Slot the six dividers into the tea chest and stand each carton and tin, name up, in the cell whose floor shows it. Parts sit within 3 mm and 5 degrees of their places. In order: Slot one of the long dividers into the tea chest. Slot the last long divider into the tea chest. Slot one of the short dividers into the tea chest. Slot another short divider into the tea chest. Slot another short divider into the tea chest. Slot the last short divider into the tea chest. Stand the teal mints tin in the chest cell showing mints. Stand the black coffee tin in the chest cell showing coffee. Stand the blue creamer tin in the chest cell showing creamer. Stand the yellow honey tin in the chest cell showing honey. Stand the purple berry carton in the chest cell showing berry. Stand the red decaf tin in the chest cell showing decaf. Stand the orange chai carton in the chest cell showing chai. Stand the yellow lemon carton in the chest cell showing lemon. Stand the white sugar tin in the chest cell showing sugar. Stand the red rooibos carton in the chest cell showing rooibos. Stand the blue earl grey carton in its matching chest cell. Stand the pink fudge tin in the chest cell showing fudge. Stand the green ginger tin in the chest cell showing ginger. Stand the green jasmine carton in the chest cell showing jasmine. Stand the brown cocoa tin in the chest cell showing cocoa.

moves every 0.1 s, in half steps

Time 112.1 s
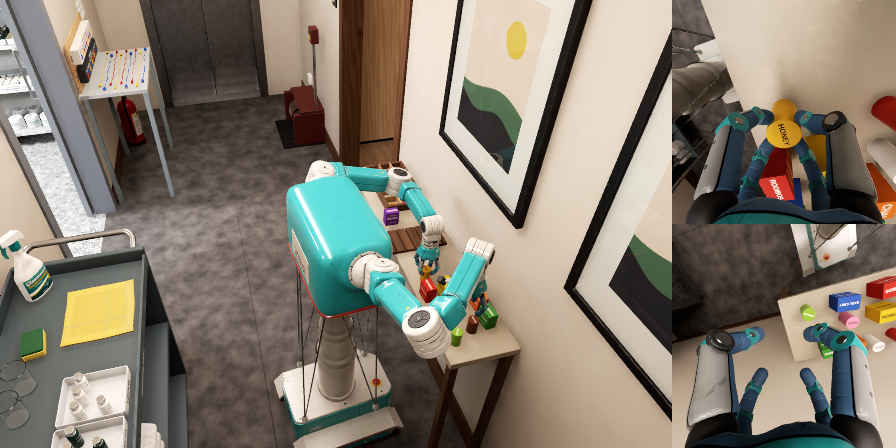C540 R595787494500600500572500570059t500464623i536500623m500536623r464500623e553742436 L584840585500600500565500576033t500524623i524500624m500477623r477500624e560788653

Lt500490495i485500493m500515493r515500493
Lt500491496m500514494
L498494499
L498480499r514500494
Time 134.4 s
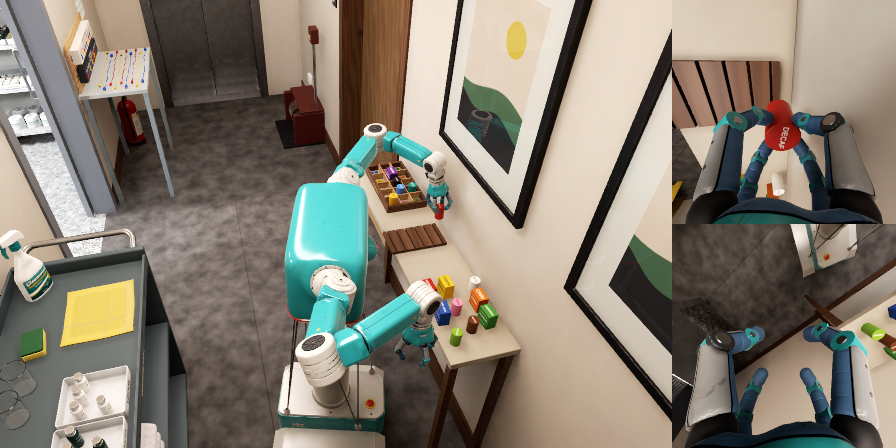C540 R552787454500600500593500536059t500464623i536500623m500536623r464500623e490742417 L603817654521598500548490587032t500521623i524500623m500475623r478500622e538764701

L468498621502490501500
L468498621502490501500
L466498620500490500500
L466498620500488500500
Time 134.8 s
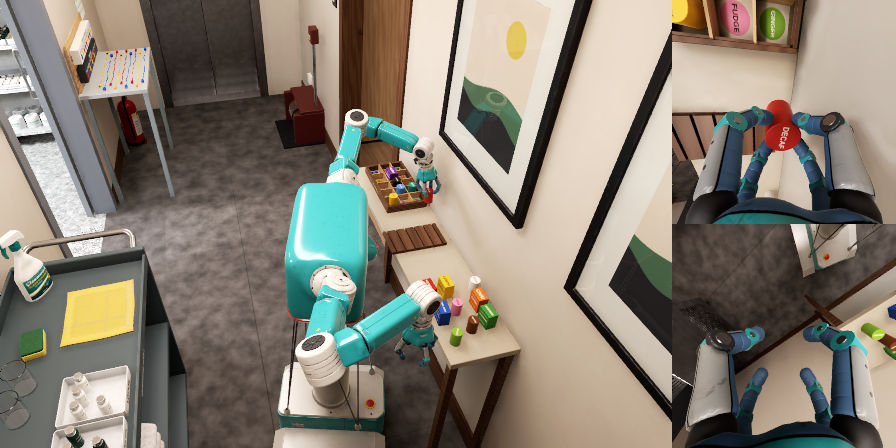C540 R552787454500600500593500536059t500464623i536500623m500536623r464500623e490742417 L596817681520598502541490591032t500521623i524500623m500475623r478500622e519751703

L468498621500488500500
L468498621500490500500
L468500621500490500500
L467502623502490501500e482490495
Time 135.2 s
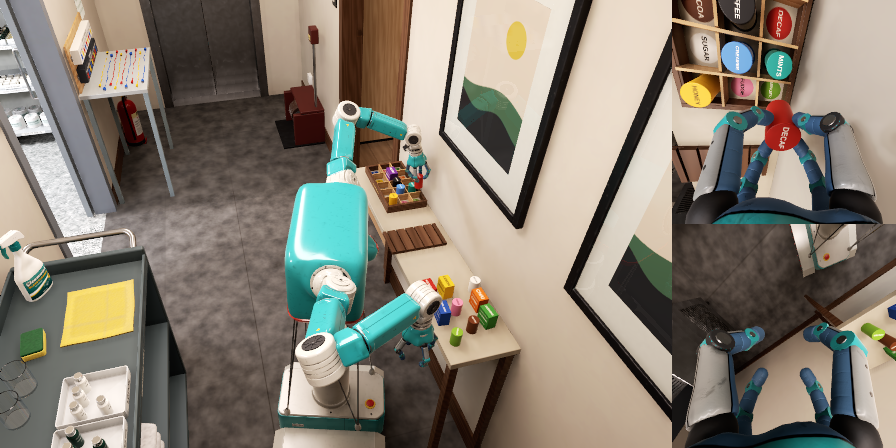C540 R552787454500600500593500536059t500464623i536500623m500536623r464500623e490742417 L589817708520598503533490594032t500521623i524500623m500475623r478500622e510741701

L469510617503490499500e490504500
L473528596501490498500
L480544571500492500500m501514495
L487546540
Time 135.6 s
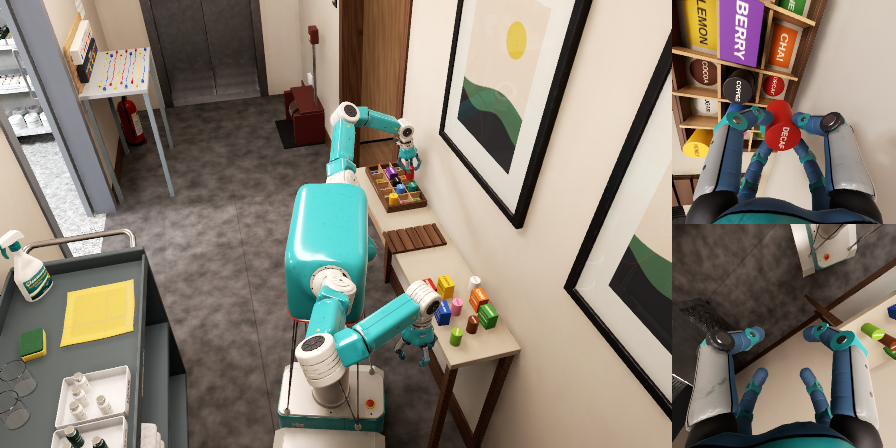C540 R552787454500600500593500536059t500464623i536500623m500536623r464500623e490742417 L583823729520598505526490596032t500521623i524500623m500475623r478500622e510744702

L494534515m501514495r511499496
L498516503m501514494
Lm501514494
Lm501514495r511499496
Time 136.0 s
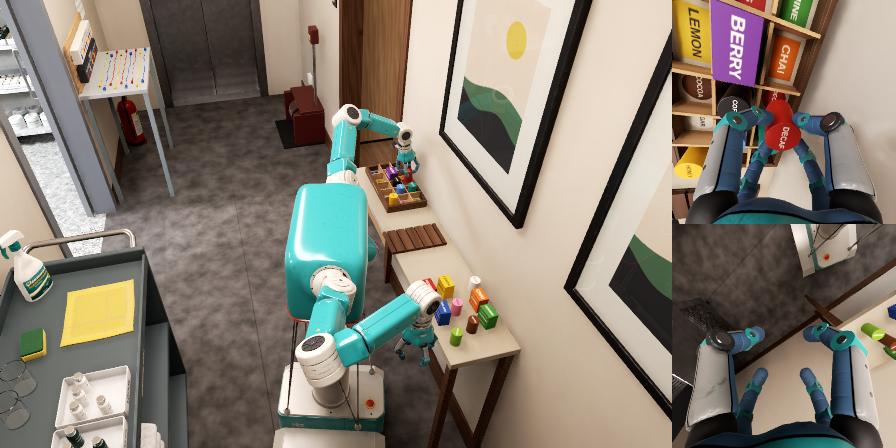C540 R552787454500600500593500536059t500464623i536500623m500536623r464500623e490742417 L582828731520598505526489596032t500521623i524500623m500476623r478500622e511746703

Li487499495m501513495r511499496
Li487499495m501513495r511499496
Lm501514495r511499496
Li488499495m501514495r511499496
Li488499495m501514495r511499496
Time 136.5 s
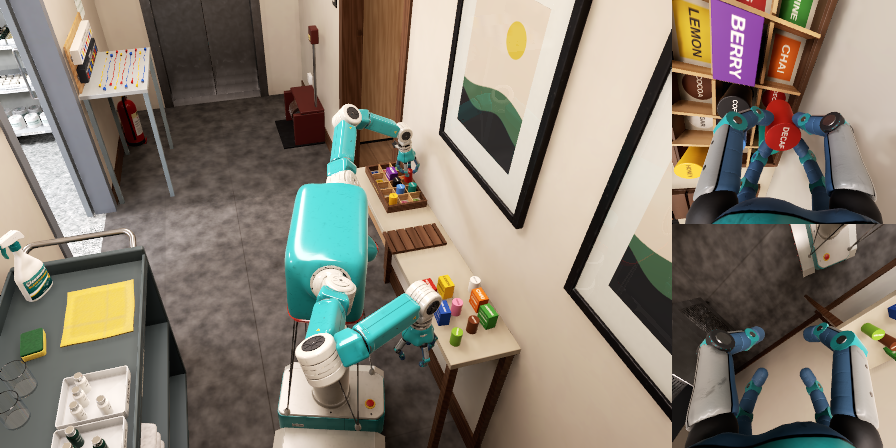C540 R552787454500600500593500536059t500464623i536500623m500536623r464500623e490742417 L582828731520598505526489596032t500521623i524500623m500476623r478500622e511746702

Li488499495m501514495r511499496
Li488499495m502514494r511499496
L500498500i488499495m502514494r511499496
L502508501499504502500i488499495m502514494r511499496
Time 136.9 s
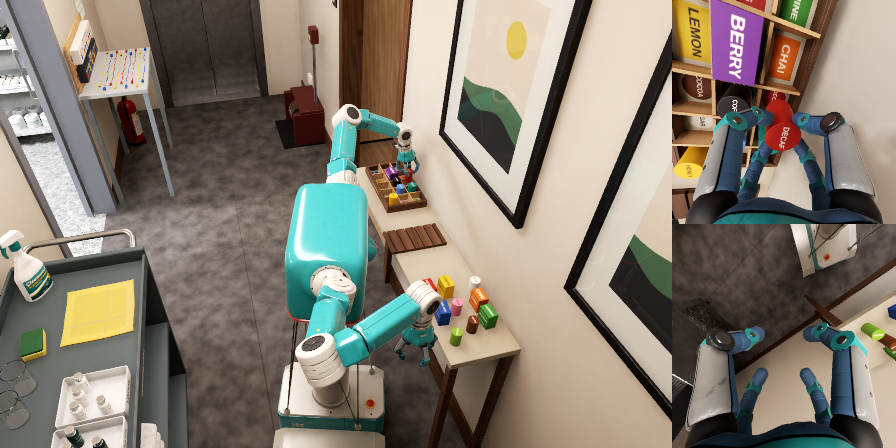C540 R552787454500600500593500536059t500464623i536500623m500536623r464500623e490742417 L582828731520598505527489596032t500521623i524500622m500476623r478500623e511746702

L503520502498506503500i488499495m502513495r511499496
L502536501498506503500i488499495m502513495r511499496
L500542500501504503500i488499495m502513495r511499496
L498534499i488499495m502514494
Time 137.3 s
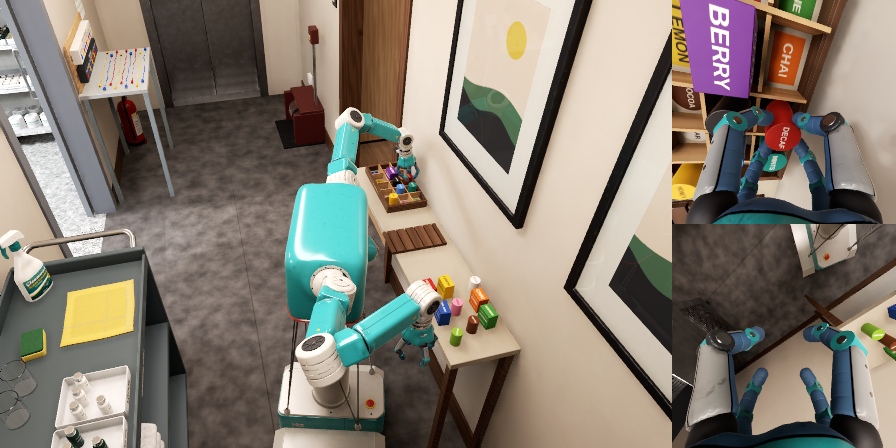C540 R552787454500600500593500536059t500464623i536500623m500536623r464500623e490742417 L583836731518598504531491595032t500521623i524500622m500476623r478500623e514751704

L499520502500500500500t500493498i491499497m501510496r508499497
Lt500498499i497500499m500504499r503500499
L500500500t500501500i501500500m500499500r499500500
Lt500502500i502500500m500498500r498500500
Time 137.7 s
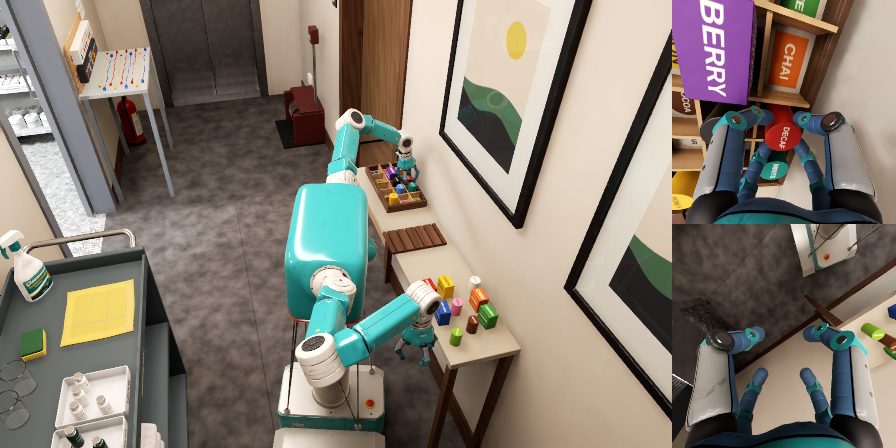C540 R552787454500600500593500536059t500464623i536500623m500536623r464500623e490742417 L583838731518598504530491595035t500523623i525500623m500474623r476500623e515752704

Lt500503500i503500500m500497500r497500500
Lt500504500i504500500m500496500r496500500
Li503500500m500497500
Lt500503500i501500500m500499500r498500500
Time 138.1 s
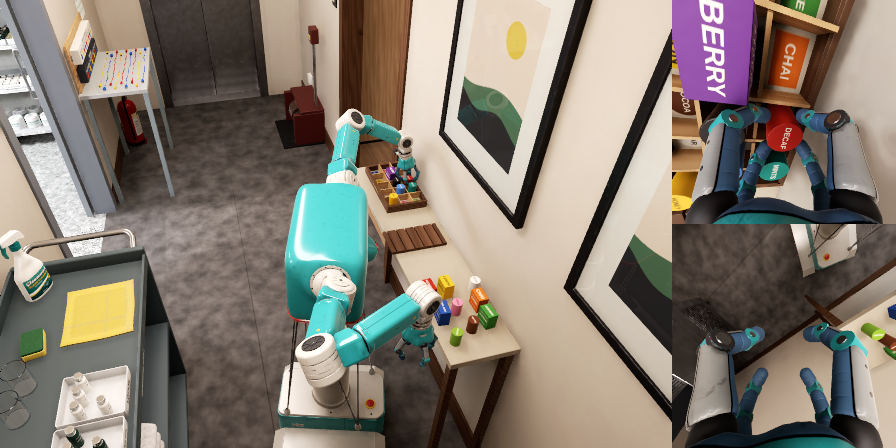C540 R552787454500600500593500536059t500464623i536500623m500536623r464500623e490742417 L583838731518598504531491595042t500527623i529500623m500471623r472500623e515752704

Lt500502500
Lt500502500r499500500
Li501500500
hold
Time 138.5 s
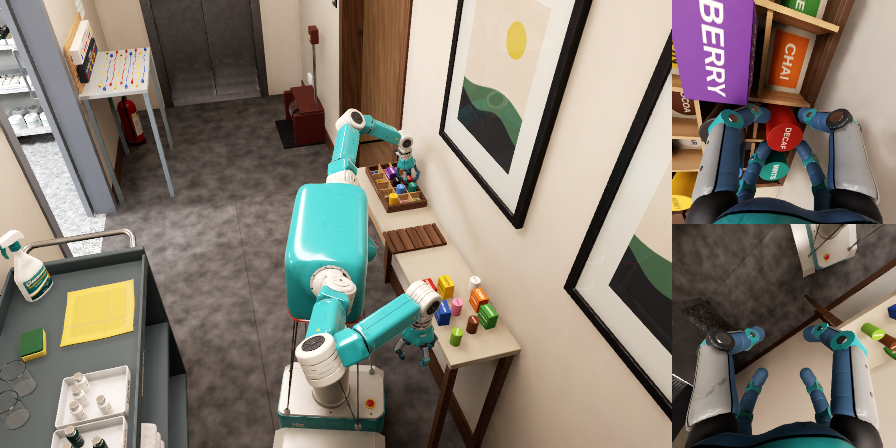C540 R552787454500600500593500536059t500464623i536500623m500536623r464500623e490742417 L583838731518598504531491595044t500529623i529500623m500471623r471500623e515752704

hold
L500480500
L499458497
L500434483499502502500
